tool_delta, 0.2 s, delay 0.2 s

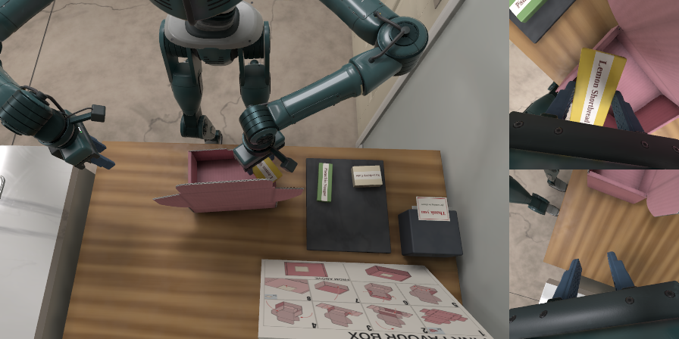R -358 700 273, 19 98 1, 56 -10 -83, 41. L -7 795 287, 0 100 -1, -82 0 -58, 55. Base. Camera 920, -2 95 32, 100 3 0

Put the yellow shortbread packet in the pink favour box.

R500500500500500500500 L452599502499499551497 B500500500
